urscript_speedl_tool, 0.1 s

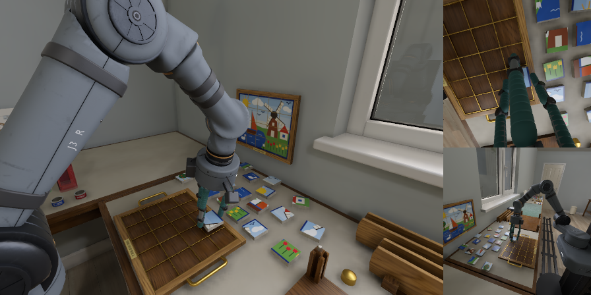R -43 384 476, -18 96 23, 40 -14 91, 61. Base. Camera 431, 0 37 93, 100 1 0

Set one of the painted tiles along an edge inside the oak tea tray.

speedl(in_tool([-0.005, -0.007, 0.037, 0.00, 0.00, 0.00]), a=5)
rq_move(142)
set_base([0.000, 0.000, 0.00])
